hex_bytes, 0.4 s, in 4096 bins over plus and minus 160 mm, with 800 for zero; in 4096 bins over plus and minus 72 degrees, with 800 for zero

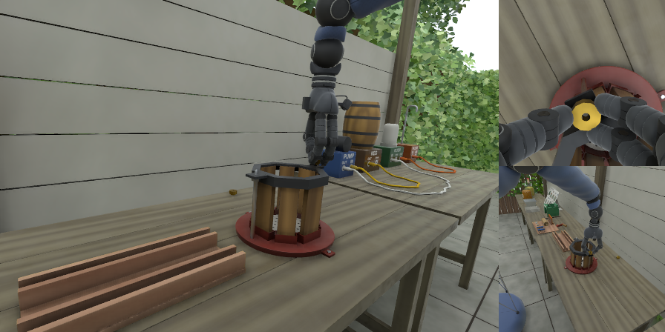R 184 109 697, 0 100 0, 18 0 -98, 15, tips 0 -19 175, 15 21 177, -15 16 177. Base. Camera 297, 1 20 98, 100 -6 0

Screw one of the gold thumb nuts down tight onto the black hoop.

8277F380080D7FFCBDFF5800800800800800800800800800800800800
